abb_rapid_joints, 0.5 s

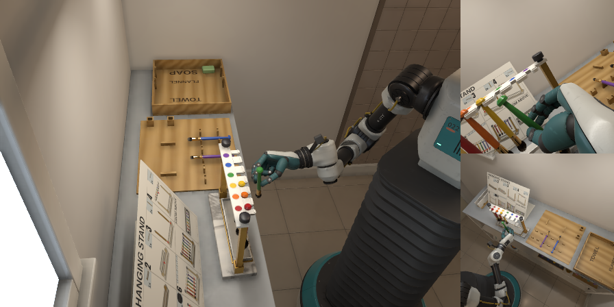R joints -18 20 127 -39 -46 129, 440 -342 174, 93 18 -33, 23 -97 12, 8, tips 15 34 124, 23 57 125, 6 56 125, -10 43 56, -22 42 51. Torso joints 345. Base. Camera 1075 166 1016, -52 -52 -68, -74 67 6
MoveAbsJ [-17.6,20.0,126.6,-38.7,-46.4,129.1], vmax, fine, tool0;
g_MoveTo 7.9;
Set_thumb [15.2,33.6,124.1];
Set_index [23.4,56.8,125.0];
Set_middle [6.3,56.1,125.5];
Set_ring [-10.0,43.3,55.9];
Set_little [-22.0,41.8,50.5];
Set_torso [345.0];
Set_base [0.0,0.0,0.0];

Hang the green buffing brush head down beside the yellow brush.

MoveAbsJ [-15.9,16.1,118.3,-54.4,-33.5,155.9], vmax, fine, tool0;
g_MoveTo 0.0;
Set_thumb [15.2,45.2,120.3];
Set_index [22.8,53.4,123.8];
Set_middle [5.5,50.2,122.9];
Set_ring [-10.2,43.5,55.8];
Set_little [-21.3,41.0,51.2];
